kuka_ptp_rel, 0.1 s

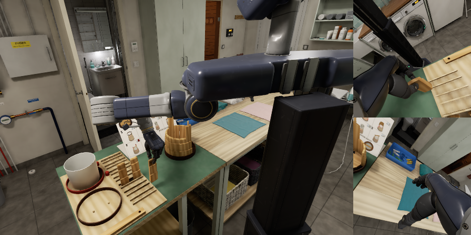R joints 54 67 -64 109 57 -87 23, 500 -199 1232, 0 0 -100, 95 30 0, 96, tips 15 -12 123, 21 106 124, 4 106 125, -13 107 122, -28 104 102. L joints 77 86 -116 93 106 -91 -132, 277 378 1056, -2 12 -99, 84 54 5, 1, tips 15 -34 124, 16 -57 125, 7 -44 63, -10 -42 56, -22 -41 51. Torso joints 789. Base. Camera -469 395 1645, 88 -17 -45, -21 -98 -4

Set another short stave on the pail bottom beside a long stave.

R: PTP_REL {A1 -0.04, A2 0.08, A3 0.07, A4 -0.06, A5 0.08, A6 -0.04, A7 -0.01}
L: PTP_REL {A1 -1.91, A2 -0.36, A3 0.52, A4 2.34, A5 0.51, A6 1.73, A7 5.25}
L: GRIP(0.0)
